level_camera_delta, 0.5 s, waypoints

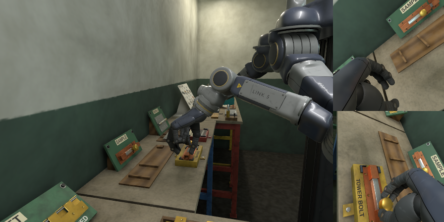R 103 301 948, 0 100 0, -80 0 -60, 18, tips 15 28 124, 24 60 126, 6 62 125, -10 43 56, -22 42 51. L 53 231 651, 0 100 1, 97 0 -26, 25, tips 15 -26 125, 24 -67 125, 7 -66 125, -10 -41 66, -21 -39 60. Base. Camera 1192, 0 17 99, 100 1 0

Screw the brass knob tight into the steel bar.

R498499503501625500485t502518495i498490496m500489495r500500500l500500500 L500500500500500500499t500501500i500500500m501500500r500500500l500500500 B500500500
